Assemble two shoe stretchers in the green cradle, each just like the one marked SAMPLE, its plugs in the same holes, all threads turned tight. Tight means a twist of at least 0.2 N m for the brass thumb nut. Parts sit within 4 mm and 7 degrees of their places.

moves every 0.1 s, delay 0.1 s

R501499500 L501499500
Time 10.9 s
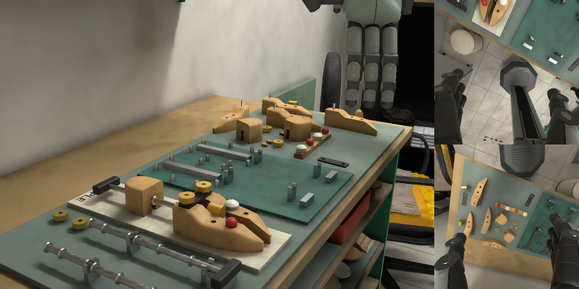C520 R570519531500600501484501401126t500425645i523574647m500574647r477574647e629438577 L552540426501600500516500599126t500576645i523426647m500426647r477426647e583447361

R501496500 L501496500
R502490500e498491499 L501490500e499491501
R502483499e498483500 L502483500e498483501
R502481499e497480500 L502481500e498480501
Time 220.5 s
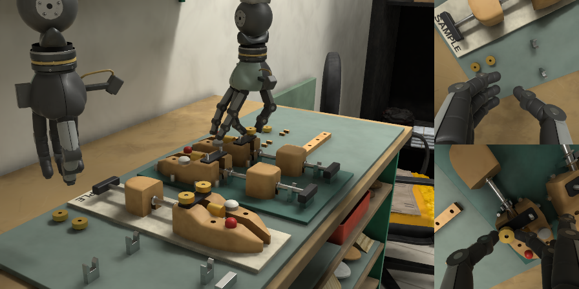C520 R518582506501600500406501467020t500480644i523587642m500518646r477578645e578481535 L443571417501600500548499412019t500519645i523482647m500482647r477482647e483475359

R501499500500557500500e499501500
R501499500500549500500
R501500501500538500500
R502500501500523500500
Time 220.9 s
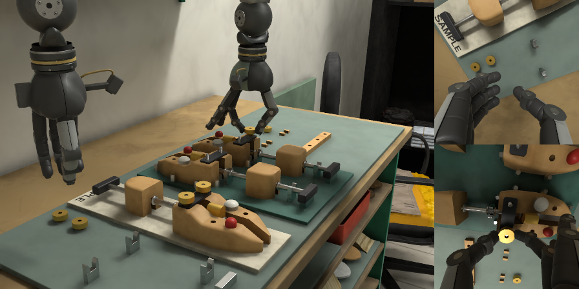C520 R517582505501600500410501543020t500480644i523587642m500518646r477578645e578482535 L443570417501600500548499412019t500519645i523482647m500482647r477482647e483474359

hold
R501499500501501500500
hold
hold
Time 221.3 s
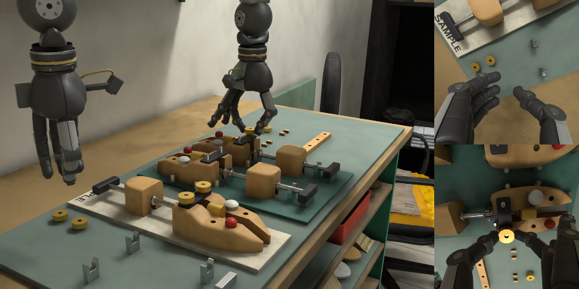C520 R517582506501600501416500554020t500480644i523587642m500518646r477578645e578483535 L443570417501600500548499412019t500519645i523482647m500482647r477482647e483474359

R501499500500497501500t500508497m500489496
R501499500500491501500t500503499i500501500m500496499
R501498500500473500500t500499500m500501500e497491497
R502498500500455500500
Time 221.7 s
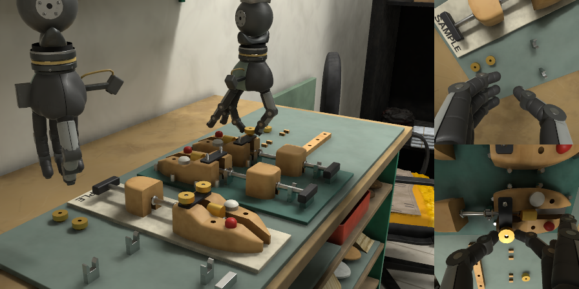C520 R517582506500600501411500545022t500479645i523587642m500519646r477578645e578483535 L443570417501600500548499412019t500519645i523482647m500482647r477482647e483474359

R502497500500446500500t500499500
R502497500500444500500t500499500i500499501m500501500e495488494
R501498500500444500500t500498500i500498501m500502500
R501499500500444500500t500498500i500498501e495486493
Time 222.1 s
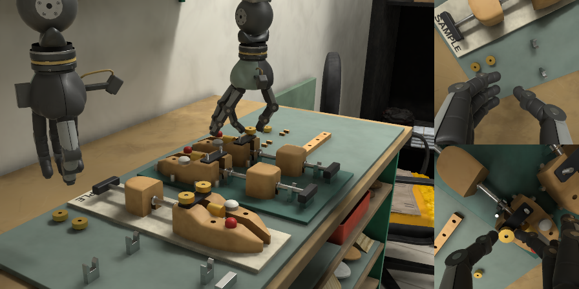C520 R517581506500600501406500467025t500478645i523587641m500520646r477578645e578477534 L443570417501600500548499412019t500519645i523482647m500482647r477482647e483474359

R501500500500444500500i500501500
R502499500500444500500i500500501
R502499500500444500500e494487491
R501499500500445500500i500504498r500506497
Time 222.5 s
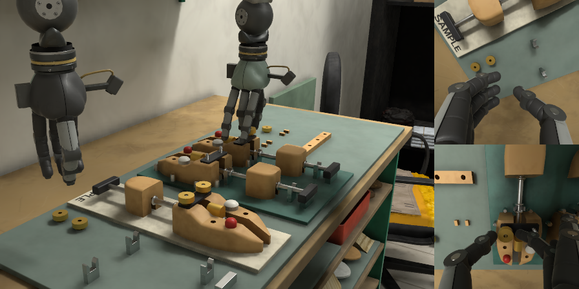C520 R517581506500600500462500408028t500476645i523586642m500522646r477578645e576472532 L443570417501600500548499412019t500519645i523482647m500482647r477482647e483475359

R501499500500444500500i500509494m500501500r500511494e496496495
R502499500500445500500i500511493r500513492e498505500
R502500500500444500500i500510493r500513492
R502500500500444500500r500509494e498500498
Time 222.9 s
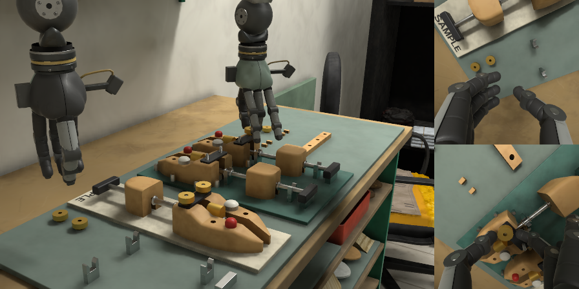C520 R517581505500600500543500410029t500476645i523594636m500522646r477588639e575469530 L443570417501600500548499412019t500519645i523482647m500482647r477482647e483474359

R502499500500444500500i500505496r500508494e498501498
R502499500500444500500i500504496r500507494e499504500
R501499500500444500500i500504496r500507495
R501500500500445500500t500499500i500504497e499502500
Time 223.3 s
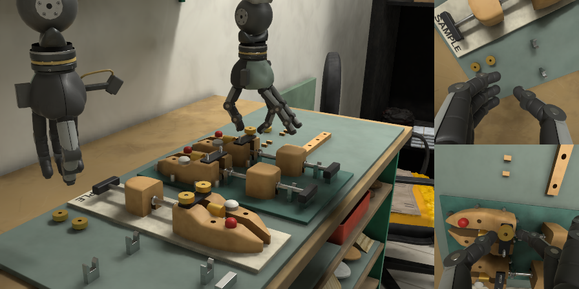C520 R518582505501600500596499473029t500476645i523599633m500522646r477598632e575468530 L443570417501600500548499412019t500519645i523482647m500482647r477482647e483475359

R501499500500445501500i500503498r500503498
R502499501500444500500i500504496e499502500
R502499500500444500500i500502498e499503500
R502500500500444500500i500503497e499503500
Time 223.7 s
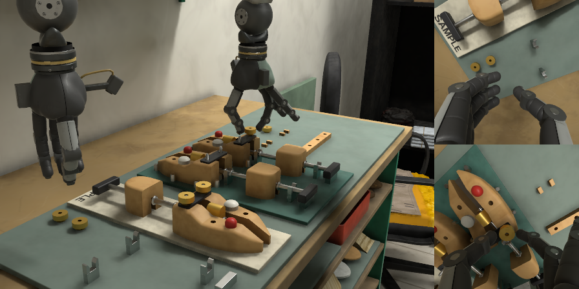C520 R518581506501600500585499553030t500475645i523600632m500523646r477603629e575468529 L443570417501600500548499412019t500519645i523482647m500482647r477482647e483474359

R501499500500444500500i500503498e499503500
R501499500500444500500i500504496
R502500500500444500500i500503497
R501501500500445500500i500501499
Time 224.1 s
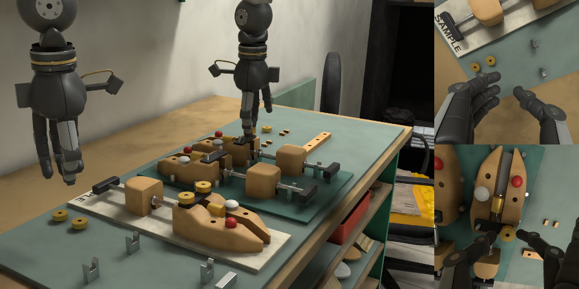C520 R518582506501600500517500598030t500475645i523602630m500523646r477603629e575468529 L443570417501600500548499412019t500519645i523482647m500482647r477482647e483475359

R501501500500452500500
R502501500500462500500
R502500500500478500500
hold
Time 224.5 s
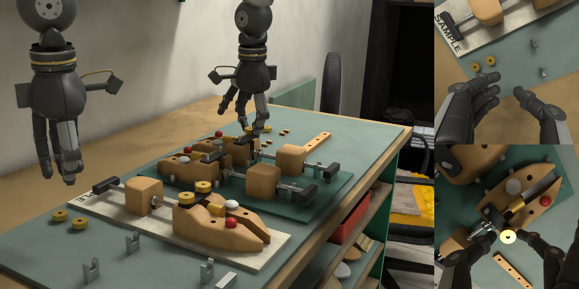C520 R518582505501600501454500589030t500475645i523602629m500523646r477603629e573463526 L443570417501600500548499412019t500519645i523482647m500482647r477482647e483475359

hold
hold
R501499502499501501500t500503500m500497500
R501499502499503501500t500505500m500495500
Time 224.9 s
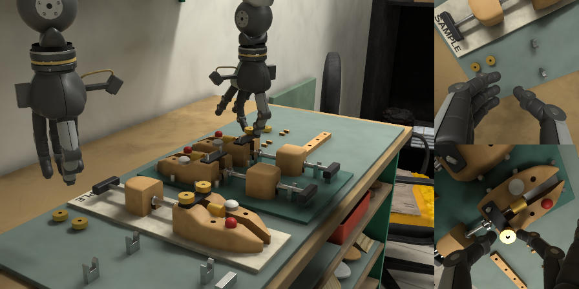C520 R517582506501600500452500588030t500475645i523602629m500523646r477603629e573463525 L443570417501600500548499412019t500519645i523482647m500482647r477482647e483475359

R502499502500505500500
R502499501500508500500t500505500m500495500
R502499500500516500500t500501500m500499500
R502499500500525500500t500504499i500499501m500493498r500499501
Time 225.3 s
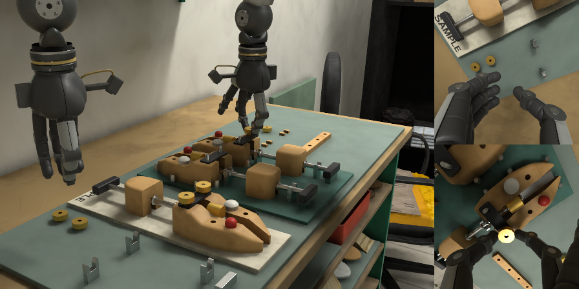C520 R517582506500600500461500592023t500479645i523602629m500519647r477603629e574463527 L443570417501600500548499412019t500519645i523482647m500482647r477482647e483475359

R501500500500540500500t500508497i500494505m500487495r500496503
R501500500500552500500t500511496m500483493r500492506
R502499500500556500500i500494505
R502499500500558500500t500511496i500494505m500484494r500494505
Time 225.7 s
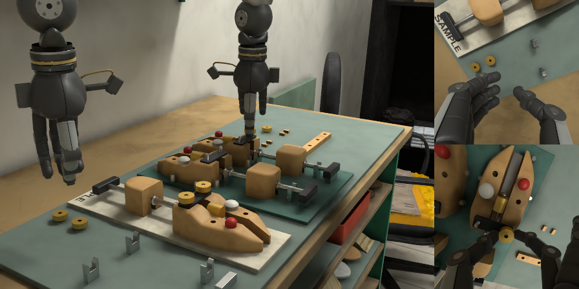C520 R517582506500600500524500597020t500480645i523598633m500518646r477597634e575468529 L443570417501600500548499412019t500519645i523482647m500482647r477482647e483475359

R502499500500559500500i500494505r500493505
R501499500500558500500i500493505
R501499500500559500500r500493504
R501499500500558500500r500493504e501512503
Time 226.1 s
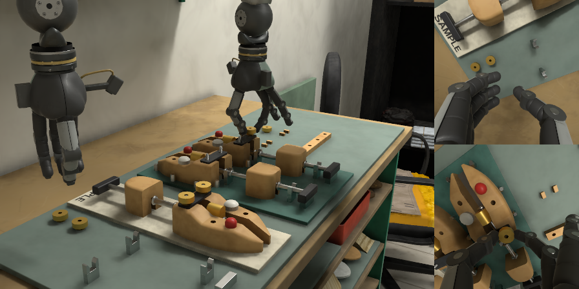C520 R518582506500600500590500544020t500480645i523591639m500518646r477590639e577475533 L443570417501600500548499412019t500519645i523482647m500482647r477482647e483475359

R501500500500557500500i500497502r500493504
R501499500500558500500i500496502r500493504
R502499500500559500500r500494503e500509501
R502499500500559500500e499502499
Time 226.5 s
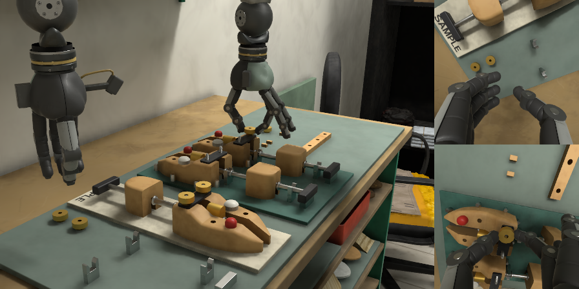C520 R517582506500600500592500460020t500480645i523586641m500518646r477582643e578481535 L443570417501600500548499412019t500519645i523482647m500482647r477482647e483475359

R501499500500558500500i500497502r500497501e497499497
R501499500500558500500i500496502r500497501e498500499
R501499500500558500500e498504499
R502500500500559500500i500499500e498502499
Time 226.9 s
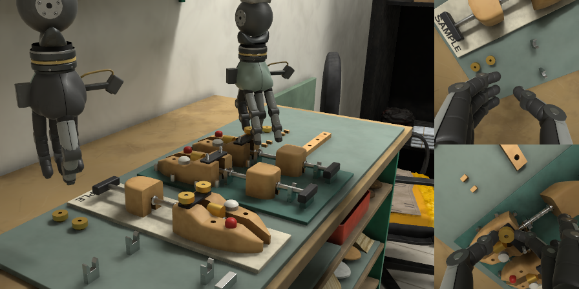C520 R517582506500600500528500404020t500480645i523582643m500518646r477578645e578481535 L443570417501600500548499412019t500519645i523482647m500482647r477482647e483475359

R502500500500558500500i500498500e499502500
R502499500500559500500e498497498
R502499500500558500500i500496501
R501498500500557500500e498500498
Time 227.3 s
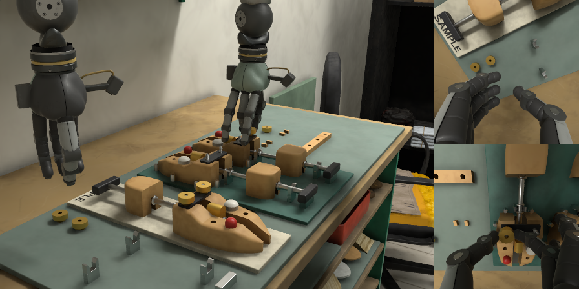C520 R517583506500600500444500417020t500480645i523580644m500518646r477577645e578481535 L443571417501600500548499412019t500519645i523482647m500482647r477482647e483474359

R501499501499558500500
R501499501500559500500e498500499
R502500501500559500500e499500500
R501499500500557500500
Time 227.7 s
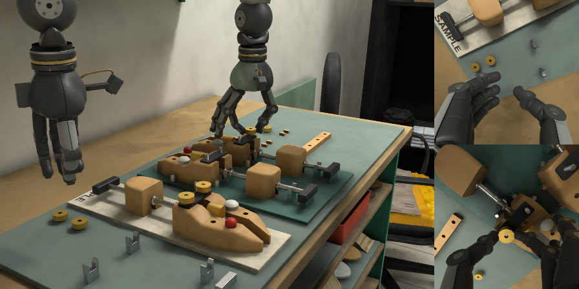C520 R517582506501600500401501489020t500480645i523577645m500518646r477577645e578482535 L443570417501600500548499412019t500519645i523482647m500482647r477482647e483474359

R502500500500549500500
R502499500500538500500e500508500
R502499500500523500500
hold
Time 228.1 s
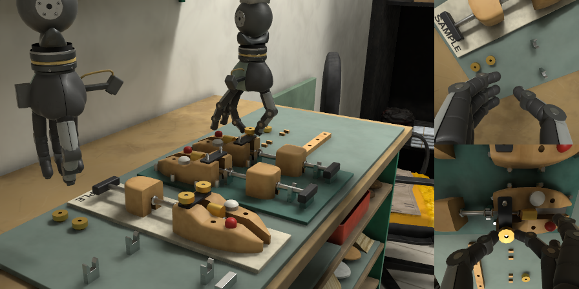C520 R517583506501600500415500552020t500480645i523577645m500518646r477577645e579485536 L443571417501600500548499412019t500519645i523482647m500482647r477482647e483475359

hold
hold
R501499500500497500500t500508497m500488496
R501499500500491500500t500503499m500496499
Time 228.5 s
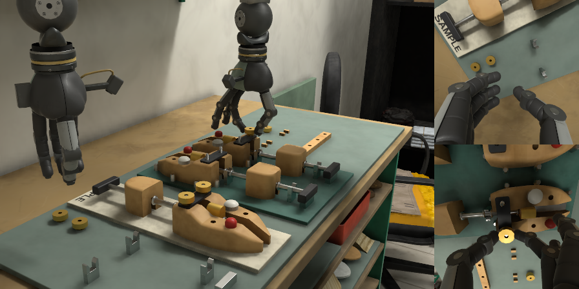C520 R517583506501600500416500555020t500480645i523577645m500518646r477577645e579485536 L443570417501600500548499412019t500519645i523482647m500482647r477482647e483475358

R501498500500473500500t500499500m500501500
R502497500500454500500e497488497
R502497500500445501500t500499500m500501500
R501497500500443501500t500499500
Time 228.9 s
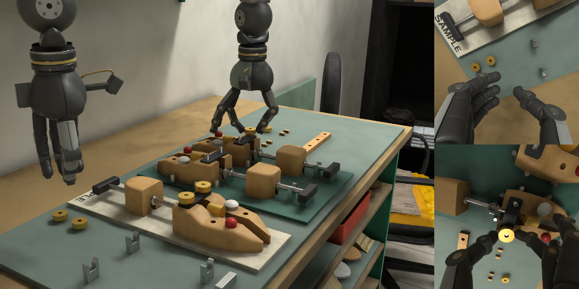C520 R517582506501600500400500509024t500478645i523577645m500520647r477577645e578482535 L443570417501600500548499412019t500519645i523482647m500482647r477482647e483475359

R501498500500444500500t500497500i500503499m500503500r500503499e495486494
R502499500500445500500
R502499500500445500500m500502500
R501500500500444500500t500499500i500510495r500509495
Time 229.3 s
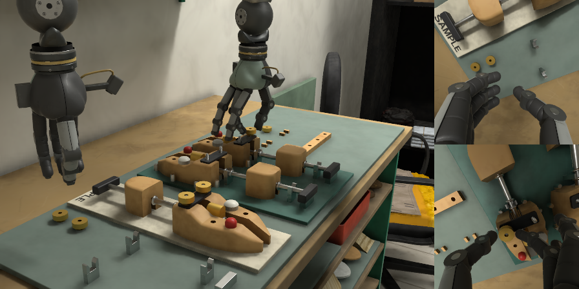C520 R517582506500600500427500432028t500476645i523580644m500522647r477580644e578476534 L443570417501600500548499412019t500519645i523482647m500482647r477482647e483475359

R501500500500443500500i500513492r500514492e494487492
R502499500500444500500i500514492m500501500r500514492
R502498500500444500500i500512492r500513491
R502499500500443500500i500509494r500510492e496495495
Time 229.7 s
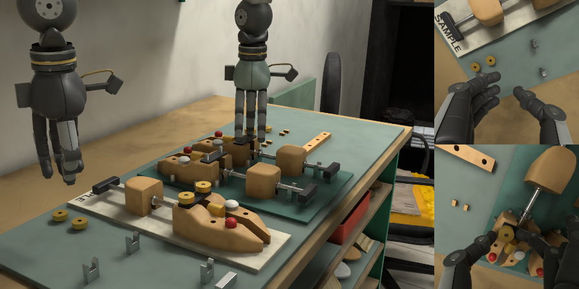C520 R518582506501600500503500400029t500475645i523593637m500522647r477594637e576471531 L443570417501600500548499412019t500519645i523482647m500482647r477482647e483474359

R502499501500445500500i500508494r500505496
R502500501500444501500r500507494e499500499
R501499500500444501500r500504496e499504500
R502499500500445500500i500501499r500503497e498503499
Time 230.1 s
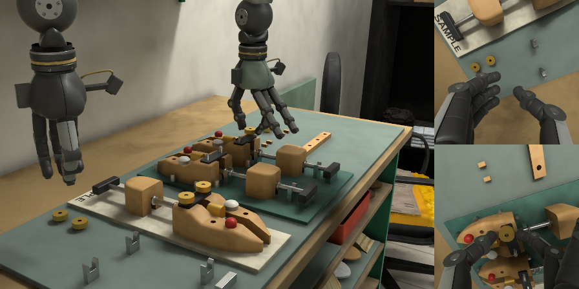C520 R518582506500600500576500435030t500475645i523602630m500523647r477601631e576468530 L443571417501600500548499412019t500519645i523482647m500482647r477482647e483475359

R501499500500444500500e497501498
R501500500500444500500e497502498
R502500500500444500500i500501499e499503500
R502500500500444500500i500502498
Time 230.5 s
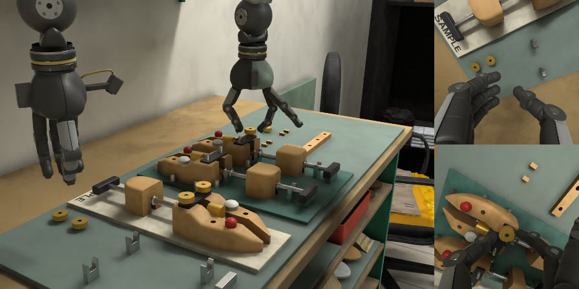C520 R518582506501600500599499513030t500475645i523601631m500523647r477602629e575468530 L443571417501600500548499412019t500519645i523482647m500482647r477482647e483474359

R501499500500443501500e499503500
R501499500500444501500
R502499501500444500500e499503500
R502499500500443500500
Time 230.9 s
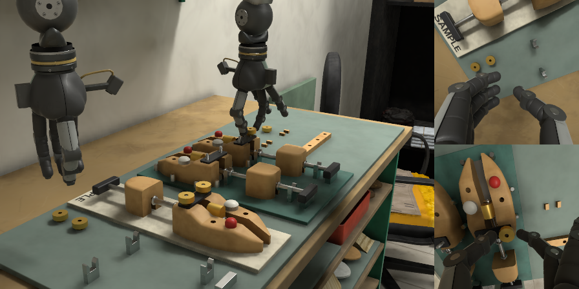C520 R517582506500600500556500583030t500475645i523601631m500523647r477602629e575468530 L443570417501600500548499412019t500519645i523482647m500482647r477482647e483474359

R502500500500443500500e498502499
R501500500500445500500
R501501500500452500500
R501501500500461500500
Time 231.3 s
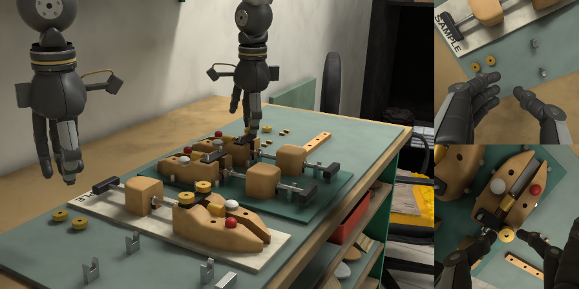C520 R518582506501600500478500598030t500475645i523601631m500523647r477602629e575468529 L443570417501600500548499412019t500519645i523482647m500482647r477482647e483474359

R502500500500477500500
hold
hold
hold
